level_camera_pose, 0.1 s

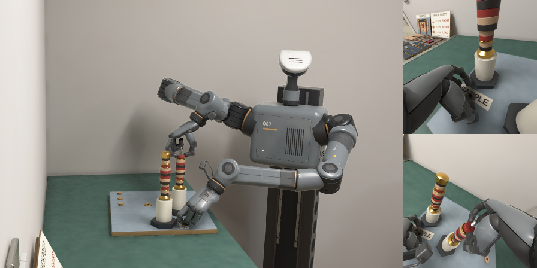R -57 431 1845, 2 99 -10, -99 1 -11, 10, tips 17 27 107, 26 64 109, 6 45 63, -14 43 57. L -26 617 1722, -38 88 28, 46 -8 88, 22, tips 17 -20 108, 26 -73 109, 6 -44 75, -13 -40 66. Camera 648, 1 18 98, 100 -4 0
R486608711502599490401501489010t500500500i500500500m500500500r500500500 L493654680462588528546492588022t500500500i500500500m500500500r500500500

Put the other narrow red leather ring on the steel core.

R486608711502599490401501489008t499500500i500499500r500499500 Li500501500m500500499r500500499
